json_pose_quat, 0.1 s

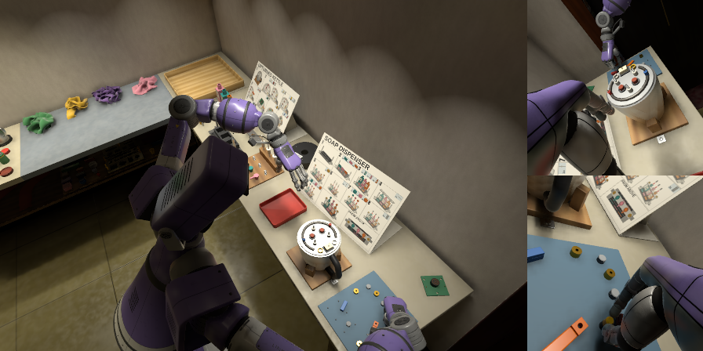R 531 -358 27, 0 0 -100, 64 77 0, 2, tips 16 34 123, 16 60 123, 6 44 72, -10 40 64. L 486 149 264, 0 0 -100, -17 98 0, 96, tips 15 12 123, 21 -106 124, 4 -106 125, -13 -107 122. Base. Camera 111 -538 1151, 25 63 -74, 87 -48 -11
{"right": {"position": [0.531, -0.358, 0.027], "rotation": [0.001, 0.341, 0.940, 0.000], "gripper": 0.002, "thumb": [0.016, 0.034, 0.123], "index": [0.016, 0.060, 0.123], "middle": [0.006, 0.044, 0.072], "ring": [-0.010, 0.040, 0.064]}, "left": {"position": [0.486, 0.149, 0.264], "rotation": [0.002, -0.087, 0.996, 0.002], "gripper": 0.096, "thumb": [0.015, 0.012, 0.123], "index": [0.021, -0.106, 0.124], "middle": [0.004, -0.106, 0.125], "ring": [-0.013, -0.107, 0.122]}, "base": [0.000, 0.000, 0.000]}

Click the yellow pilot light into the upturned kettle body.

{"right": {"position": [0.531, -0.358, 0.024], "rotation": [0.002, 0.342, 0.940, 0.000], "gripper": 0.007, "thumb": [0.015, 0.030, 0.124], "index": [0.015, 0.063, 0.125], "middle": [0.006, 0.043, 0.074], "ring": [-0.010, 0.040, 0.066]}, "left": {"position": [0.486, 0.149, 0.265]}}
